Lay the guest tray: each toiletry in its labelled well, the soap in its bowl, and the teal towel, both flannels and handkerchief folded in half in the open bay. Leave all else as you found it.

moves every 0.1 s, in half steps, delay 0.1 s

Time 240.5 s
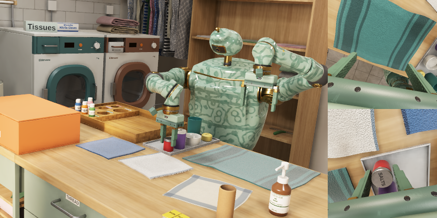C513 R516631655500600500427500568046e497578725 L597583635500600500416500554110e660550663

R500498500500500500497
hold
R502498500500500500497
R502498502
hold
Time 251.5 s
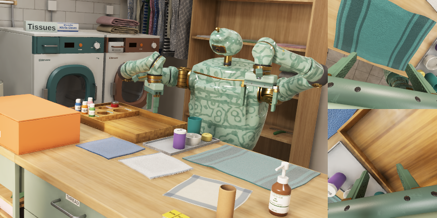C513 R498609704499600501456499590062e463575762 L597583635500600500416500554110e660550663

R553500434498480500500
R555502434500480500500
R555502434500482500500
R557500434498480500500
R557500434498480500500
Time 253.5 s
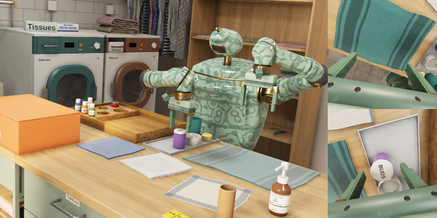C513 R528620667500600500427500568078e491577728 L597583635500600500416500554110e660550663

R498536502
hold
hold
hold
R502498500500500500497
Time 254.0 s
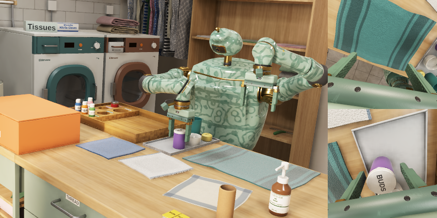C513 R527628667500600500427500568078e490582728 L597583635500600500416500554110e660550663

hold
R500498502500500500497
R500498502
R500498502500500500497
hold
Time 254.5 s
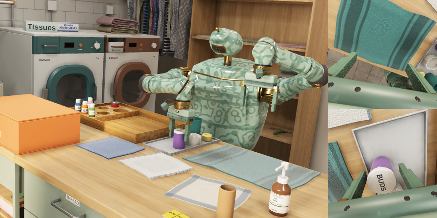C513 R527628667500600500427500568072e490582728 L597583635500600500416500554110e660550663

R500500500500500500497
hold
R502500502500500500497
R502498502
R500498502500500500497
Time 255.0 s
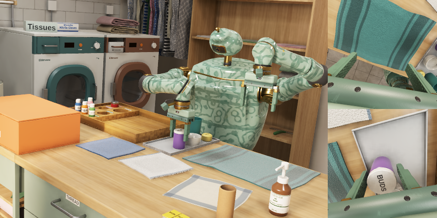C513 R527628667500600500427500568063e490582728 L597583635500600500416500554110e660550663

hold
R500498500500500500497
hold
R500498502500500500497
R500500502e500508500
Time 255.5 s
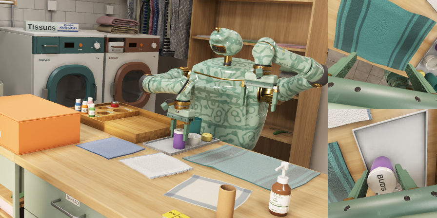C513 R527628667500600500427500568057e491582728 L597583635500600500416500554110e660550663

R500500502500500500497
hold
R500500502500500500497
hold
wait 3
R500478502
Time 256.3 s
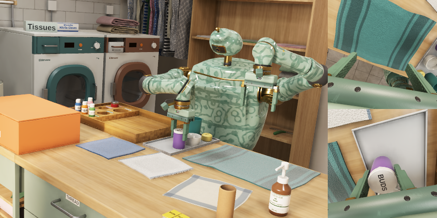C513 R527628667500600500427500568052e490583728 L597583635500600500416500554110e660550663

R500454502
R500434502
R500432506
R496450510500506500500
R490474514500516500500
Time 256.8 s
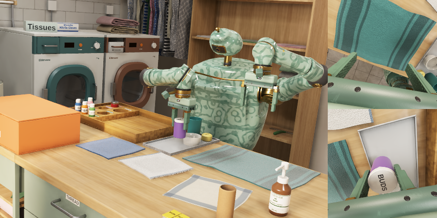C513 R527615667500600500427500568052e491575728 L597583635500600500416500554110e660550663

R482488524500522500500
R474490536500522500500e466508524
R464490548500524500500e454512536
R456492558500524500500e448510544
R449494566500524500500e444508554
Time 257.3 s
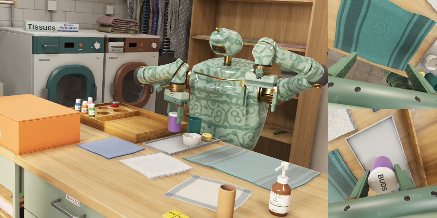C513 R520612676500600499442500582052e484574734 L597583635500600500416500554110e660550663

R443494574502524500500e441508564
R439494582502524500500
R435496585502524500500
R433496589500524500500
R431496591500524500500
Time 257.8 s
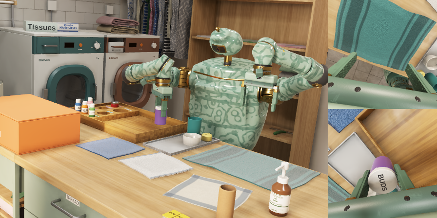C513 R505611696500600499461500592052e468577752 L597583635500600500416500554110e660550663

R433498591502524500500e457510598
R433498589502524500500e465510598
R433498587502524500500e471508604
R437498585502524500500
R441498580502524500500
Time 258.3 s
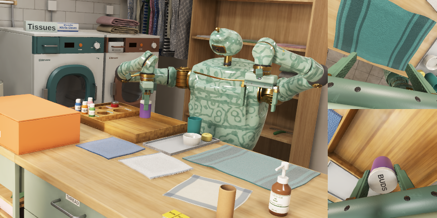C513 R487610719500600499482501598052e457579778 L597583635500600500416500554110e660550663

R443498578502524500500
R443498576500524500500
R443500576500524500500
R441500578500524500500
R441500578502522500500
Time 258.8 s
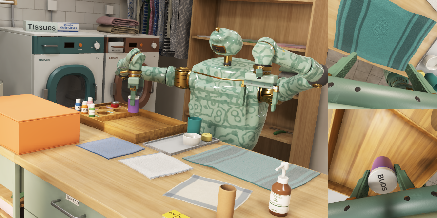C513 R472610739500600499504501600052e456579804 L597583635500600500416500554110e660550663

R441500580502522500500
R441500580500524500500
R441500580500524500500
R443500578500524500500
R443500576502524500500
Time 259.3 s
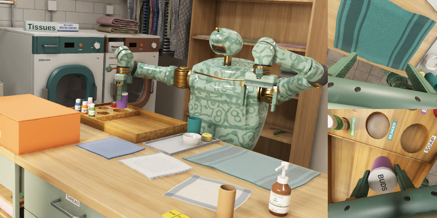C513 R456610760500600499525501597052e463579827 L597583635500600500416500554110e660550663

R445500572502524500500
R447500568500522502500
R449502566500522502500
R455502562500524500500
R458502556500524500500
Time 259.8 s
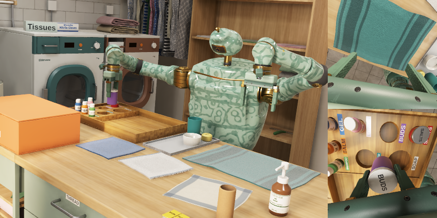C513 R442611778500600500545500589052e471578840 L597583635500600500416500554110e660550663

R464504550502520500500
R468506544502518500500e510504512
R472518538500514502500
R476528532500510502500
R482530524500506500500
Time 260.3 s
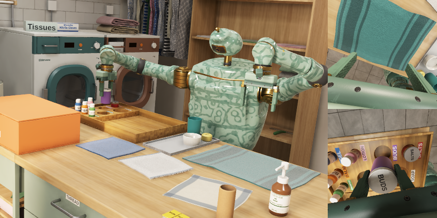C513 R433614790500600500559500580052e475578845 L597583635500600500416500554110e660550663

R488522516500504500500
R494512508
hold
hold
hold
R502502502
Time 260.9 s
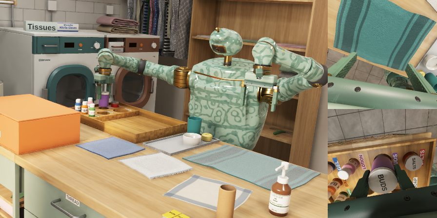C513 R431618793500600500561500579052e477578847 L597583635500600500416500554110e660550663

R500506504
R500508502
R500506500
R502506500
R502508500
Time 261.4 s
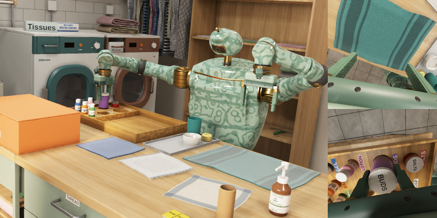C513 R431620793500600500561500579052e477579847 L597583635500600500416500554110e660550663

R500512500
R500514500
R500516502
R500516502
R500516502
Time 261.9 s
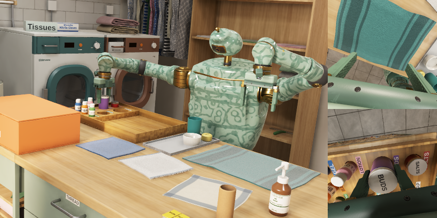C513 R431624793500600500561500579052e477579848 L597583635500600500416500554110e660550663

R500514500
R502510500
hold
hold
hold
R500498500500502500522
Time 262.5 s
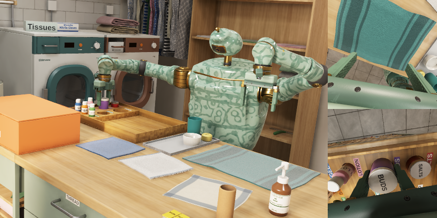C513 R431626793500600500561500579052e478579848 L597583635500600500416500554110e660550663

hold
R500498502500500500500
hold
hold
R502500500
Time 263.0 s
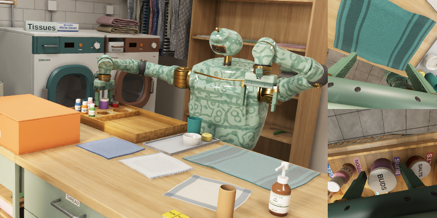C513 R431626793500600500562500579074e478579848 L597583635500600500416500554110e660550663

hold
hold
hold
R500476500
R500452500e494498494
R500434500
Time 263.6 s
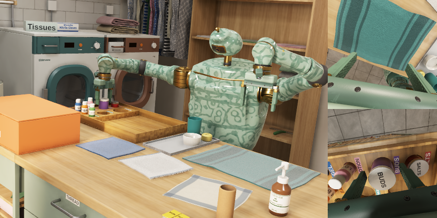C513 R431623793500600500562500579074e478579848 L597583635500600500416500554110e660550663

R502432500500498500500
R504448498500492500500
R508468494500486500500
R516484484502480500500
R528488474502476500500
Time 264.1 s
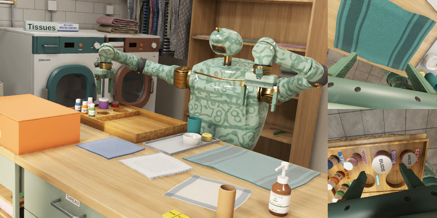C513 R432610792500600500556500583074e476576846 L597583635500600500416500554110e660550663

R540490460500476500500
R550490450500476500500
R560492442500476500500e482508480
R569492435500476500500e476510472
R573492429500476500500e470508462
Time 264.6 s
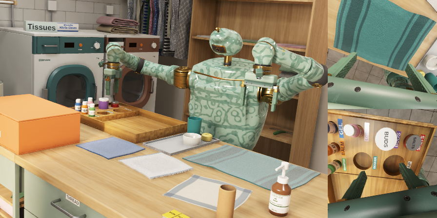C513 R444608779499600500536500593074e473576843 L597583635500600500416500554110e660550663

R579494425500476498500e466506452
R583496423500476498500
R583496421500476498500
R585496421498476500500
R585496423498476500500
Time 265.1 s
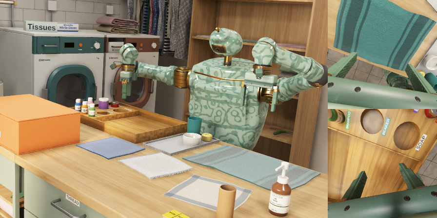C513 R465607759499600501515499599074e464578828 L597583635500600500416500554110e660550663

R583496425500474498500
R579498427500474498500
R575498433500476498500
R572498441498476498500
R570498447498478500500e497494410
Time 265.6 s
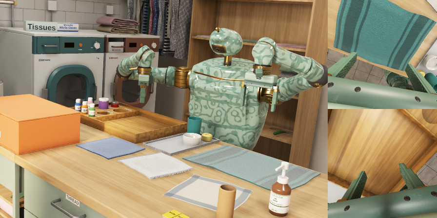C513 R486606740499600501493499600074e456579802 L597583635500600500416500554110e660550663

R570500451500478500500e503486412
R572500455500478500500e509488412
R576500457500478498500
R578498459500478498500
R578498461498478498500
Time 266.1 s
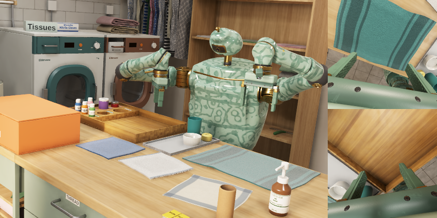C513 R505607728499600501472499596074e457577778 L597583635500600500416500554110e660550663

R582500463498478500500
R584500467500478500500
R584500469500476500500e545502410
R584500471500478498500
R586500473500478498500
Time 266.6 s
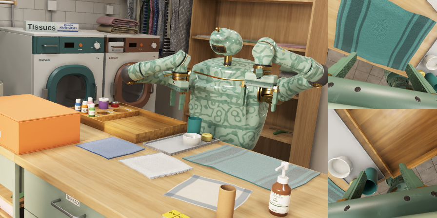C513 R527607719499600501453499588074e467576754 L597583635500600500416500554110e660550663

R584498475498478498500
R570498479498482500500
R550500484500488500500
R526500492
R508500498498498498500
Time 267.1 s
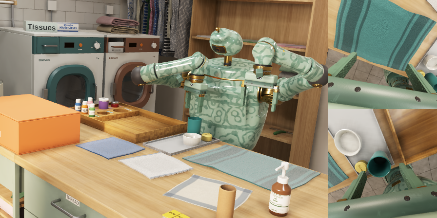C513 R544607713499600501440499580074e480575737 L597583635500600500416500554110e660550663

R500498502
hold
R500500502500500500516
R504510500e502516496
R506522498
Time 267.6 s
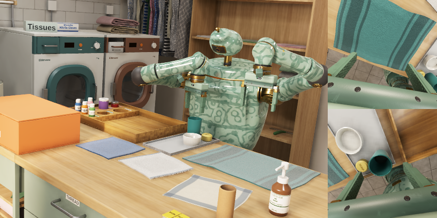C513 R545607713500600500440500580090e481575736 L597583635500600500416500554110e660550663

R506534498
R504544498
R502552500
R500552500
R500546502
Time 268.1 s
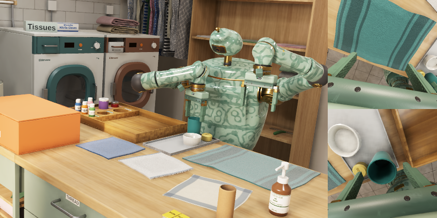C513 R546618712500600500440500580090e481582736 L597583635500600500416500554110e660550663

R500534500
R500518500
hold
R502500502
hold
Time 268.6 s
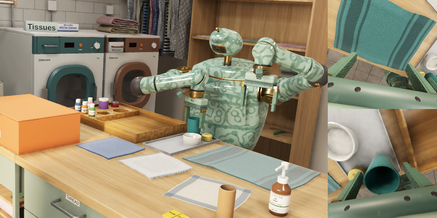C513 R546624712500600500440500580090e480587737 L597583635500600500416500554110e660550663

R500498502500500500497
Re502508500
R500498502500500500497
hold
R500500500500500500497
